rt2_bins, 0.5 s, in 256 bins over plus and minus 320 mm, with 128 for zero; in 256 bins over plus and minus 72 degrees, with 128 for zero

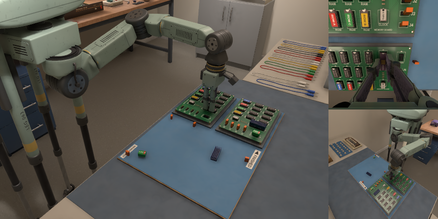R 692 227 54, 0 0 -100, -17 -99 0, 15. Base. Camera 877 -584 585, -35 75 -56, 90 43 1

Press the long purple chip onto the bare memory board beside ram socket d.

0 128 128 123 128 128 128 255 128 128 128
